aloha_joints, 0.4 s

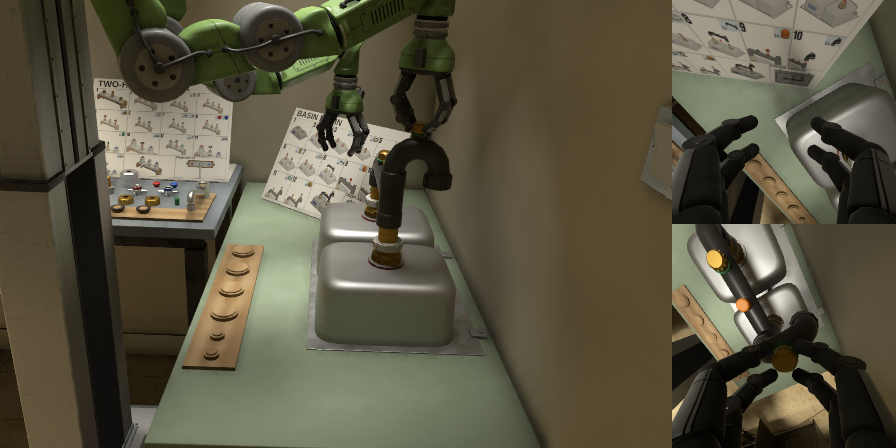R joints -21 20 70 26 110 160 157, 562 -10 406, 0 0 -100, 90 -44 0, 23, tips 18 -20 146, 18 19 146, -18 17 146, -18 -15 146. L joints 30 -15 66 58 126 140 -118, 439 404 244, 0 0 -100, 83 -56 0, 58, tips 19 37 146, 18 -37 146, -18 -37 147, -18 37 147. Torso joints 785. Base. Camera 382 -1053 637, 3 92 -38, 100 -1 5
[0.525, -0.256, 1.145, 1.017, 2.201, 2.445, -2.059, 0.46, 0.019, 0.037, 0.146, 0.018, -0.037, 0.146, -0.018, -0.037, 0.147, -0.018, 0.037, 0.147, -0.373, 0.357, 1.230, 0.456, 1.911, 2.789, 2.740, 0.18, 0.018, -0.020, 0.146, 0.018, 0.019, 0.146, -0.018, 0.017, 0.146, -0.018, -0.015, 0.146, 0.785, 0.000, 0.000, 0.000]

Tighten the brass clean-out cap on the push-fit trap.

[0.525, -0.245, 1.109, 1.041, 2.200, 2.445, -2.060, 0.46, 0.019, 0.037, 0.146, 0.018, -0.037, 0.146, -0.018, -0.038, 0.147, -0.018, 0.037, 0.147, -0.373, 0.335, 1.301, 0.368, 2.026, 2.658, 2.430, 0.23, 0.018, -0.022, 0.147, 0.018, 0.023, 0.147, -0.018, 0.023, 0.147, -0.018, -0.022, 0.147, 0.789, 0.000, 0.000, 0.000]
